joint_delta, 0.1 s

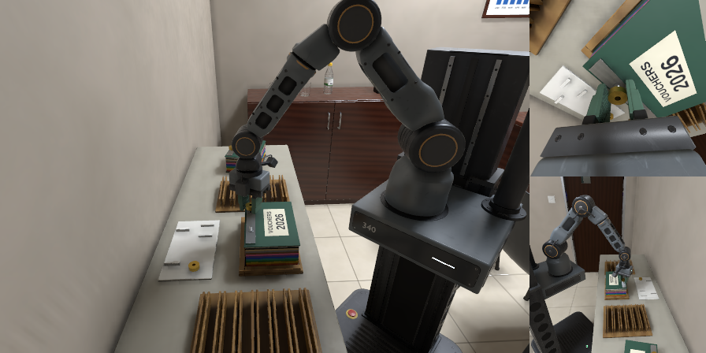R joints 51 33 113 0 35 -70, 324 -326 108, 0 0 -100, -33 94 0, 27. Torso joints 546. Base. Camera 785 213 569, -61 -64 -46, -72 69 -1

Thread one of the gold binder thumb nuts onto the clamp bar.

R500507500500493445473 B500500500
